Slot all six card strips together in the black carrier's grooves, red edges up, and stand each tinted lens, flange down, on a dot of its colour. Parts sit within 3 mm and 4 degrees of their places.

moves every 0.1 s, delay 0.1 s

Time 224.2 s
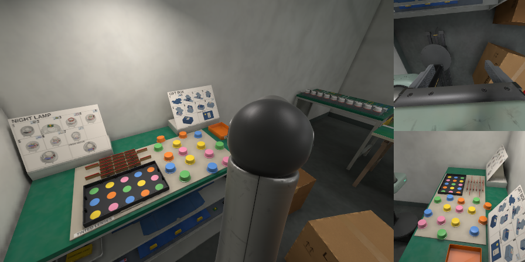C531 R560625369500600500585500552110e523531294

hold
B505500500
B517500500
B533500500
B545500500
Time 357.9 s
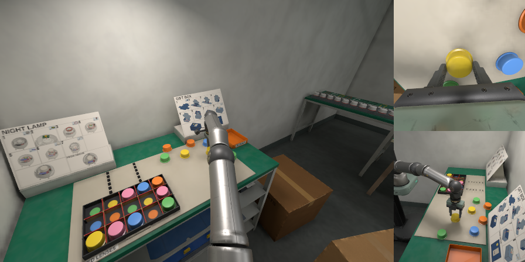C531 R522659454505600502466500594058e522599363

R469493468499507500500
R464498462499508500500
R461500460500508500500
R461500460500508500500
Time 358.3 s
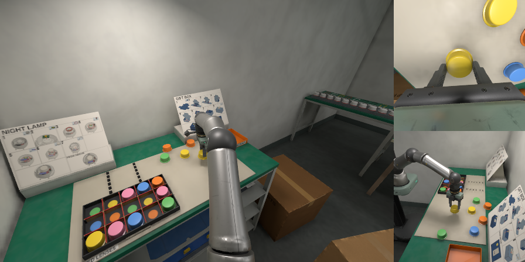C531 R505657437506600502479499598058e517572351

R461500460499508500500
R461501461499508500500
R461500461499507500500
R461500461499507500500
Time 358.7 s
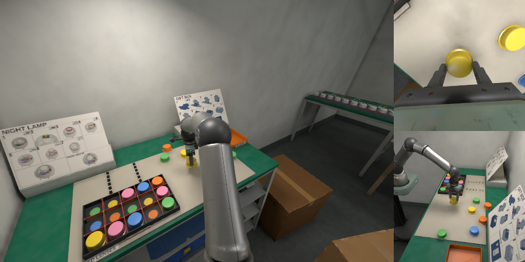C531 R490657422506600501490500599058e512562344

R461500461500508501500
R461500461500508501500
R461499461499508500500
R461500461499508500500
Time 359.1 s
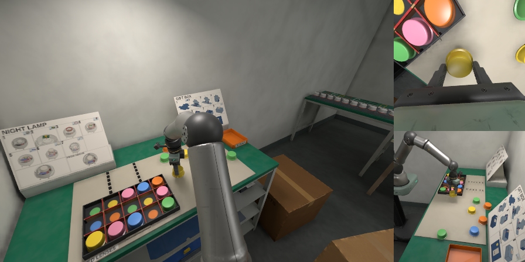C531 R470657402505600500504500600058e502552332

R461500461500508500500
R461500461500508500500
R462500462499507500500
R464501465499507500500
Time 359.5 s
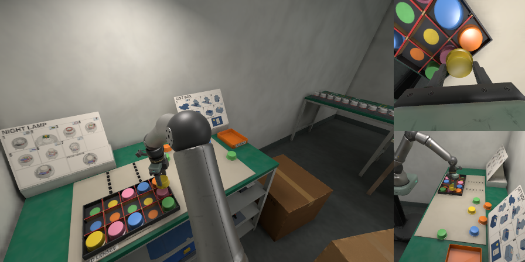C531 R453657384506600499516500599058e494548324

R470505470500507500500
R476509476500505500500
R484509484500503500500
R490506491
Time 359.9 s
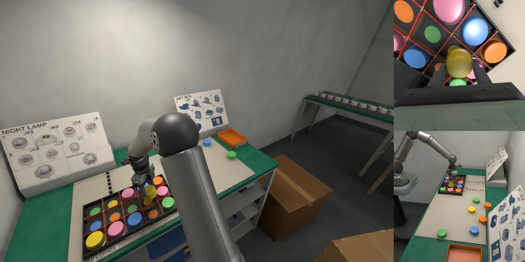C531 R443659374506600499523500597058e489547321

R496503495
hold
hold
hold
R500504501
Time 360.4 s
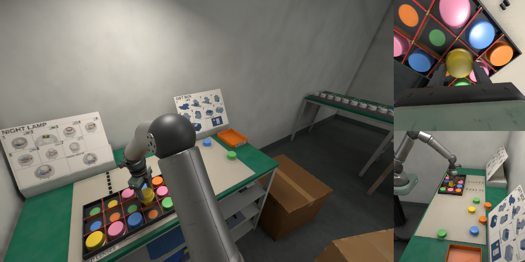C531 R441661372506600499524500597058e487548320

R500509501
R500514500
R500517500
R500515500
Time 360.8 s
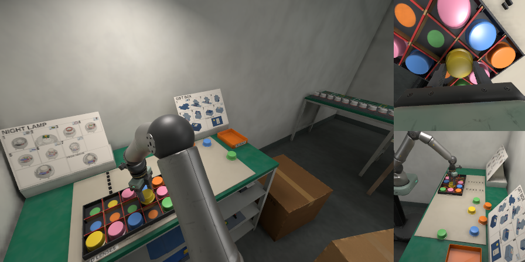C531 R441664372506600499524500597058e486549322

R500511500
R500507500
R499504500
hold
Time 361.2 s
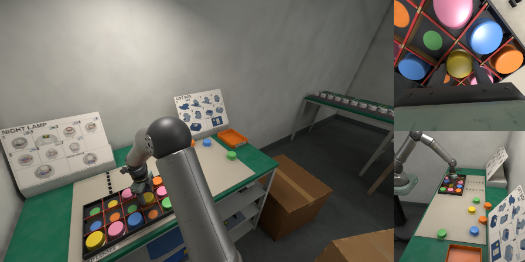C531 R441670372506600499524500597058e485551324

hold
R500500500
hold
R500500500500500500510
R500500500500500500506
hold
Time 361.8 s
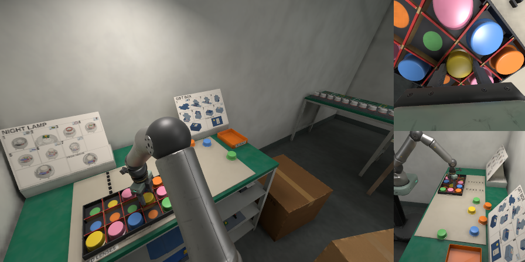C531 R441670372506600499524500597065e485552324

hold
R500499500
R500494500
R500489500500499500500
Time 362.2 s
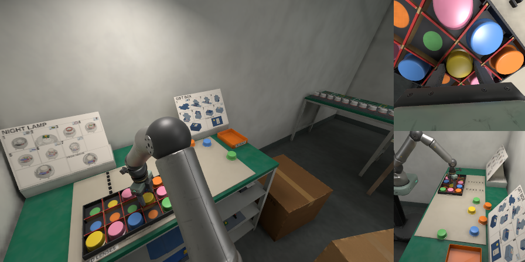C531 R441669372506600499524500597064e485551323

R501483503500494500500
R501480508500489499500
R502485516501486499500
R502494523501483499517
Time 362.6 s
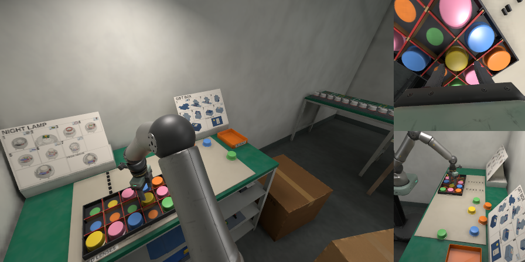C531 R441661376506600501509499600064e488549323

R503498529501482498500
R503499532501483498500
R503501532501483498500
R504501532501483499500
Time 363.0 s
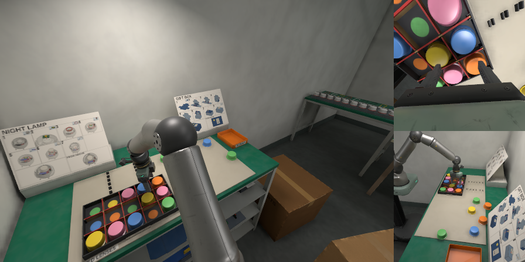C531 R442661388508600503485498599081e488553328

R503500532501483499500
R503500532501483499500
R503500532501483498500
R504500532502483498500
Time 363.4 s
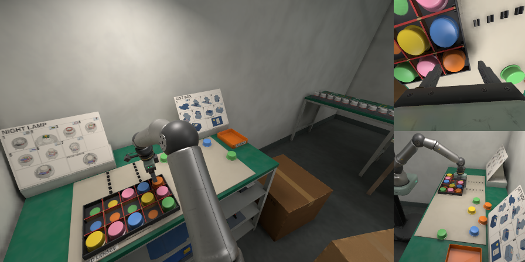C531 R444661402509599506459498591081e489560335

R503500532502482499500
R503500533501482499500
R503501532501483499500
R503501532501483499500
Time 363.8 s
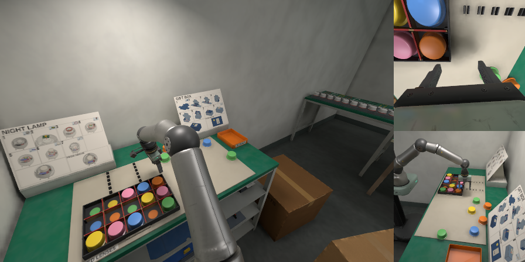C531 R445661417509599511436498577081e490567343

R503500532501483498500
R503500532501483498500
R503500532502483499500
R504500532502483499500
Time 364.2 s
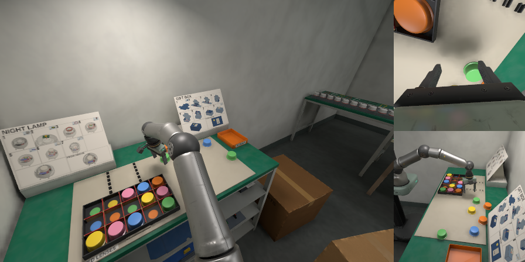C531 R447661433508599515416498554081e490580351

R503500531501483499500
R502501530501483499500
R502504526501485499500
R501507520501488499500
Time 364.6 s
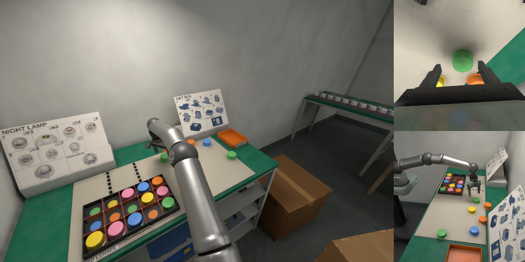C531 R448661446505598517405500531081e488595357

R501507513501493499500
R501505508
hold
hold
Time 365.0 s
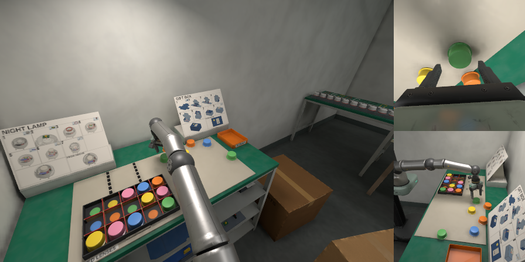C531 R448664450505598518403500525081e486603358

hold
R499507502500499500500
R499513504
R499515503
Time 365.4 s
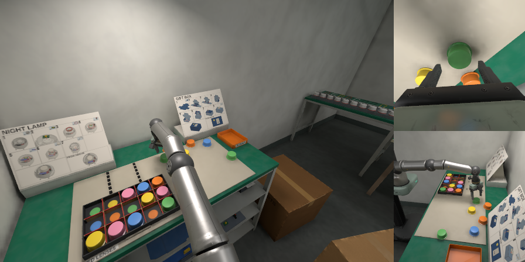C531 R448667451505598518403500525081e485607358

R500512501
R500508500
R500504500
R500501500
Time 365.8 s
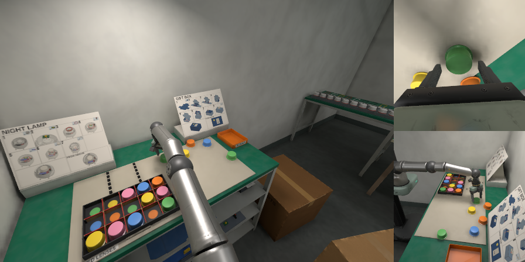C531 R448670451505598519403500525081e485609359

R500501500500500500473
hold
hold
R500500500500500500495
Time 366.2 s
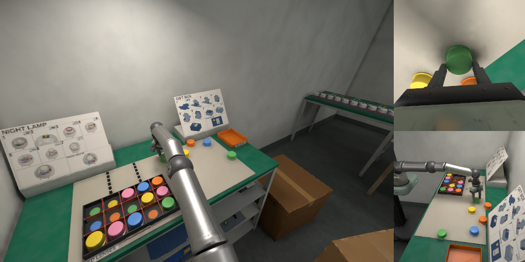C531 R448671451505598519403500525057e485609359

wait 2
R500493500
R500484500
R498474498
R495469494
R489475484
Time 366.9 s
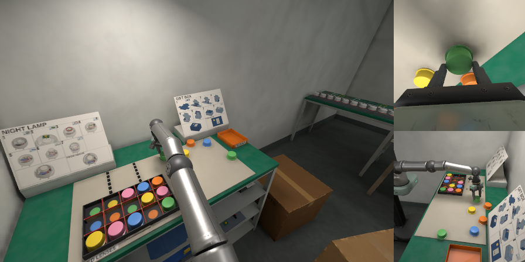C531 R448662451505598519403500525057e484604358

R482485474
R476493465
R471498460
R470500458
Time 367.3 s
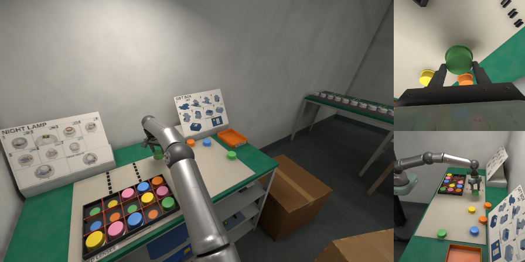C531 R439656438505598519403500525057e485584351

R470500458
R469500457
R469500458
R469500458
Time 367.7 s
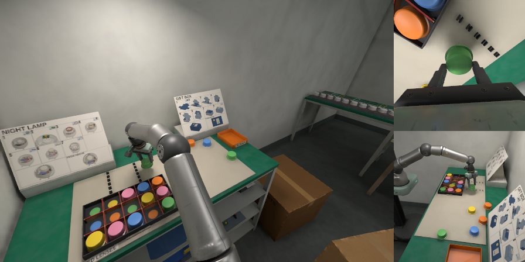C531 R425656419505598519403500525057e481574343

R469500458
R470500457
R470500458e488491486
R469500458
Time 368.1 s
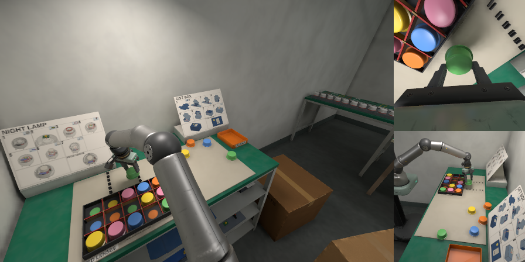C531 R411656400505598519403500525057e475568336

R469500458
R469500457
R470500458500499500500
R471500459
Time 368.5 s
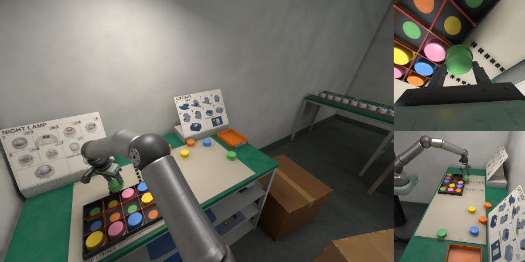C531 R398657381505598519403500525057e468566328

R472501461
R476505467
R481509474
R487509483
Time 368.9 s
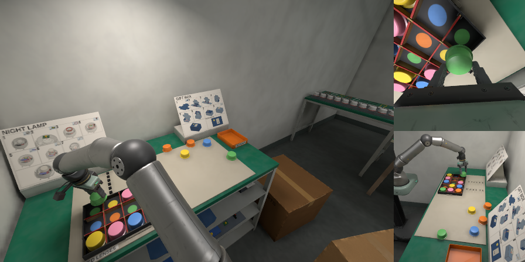C531 R387658366505598519403500524057e462567323

R492506490
R497503496
hold
hold
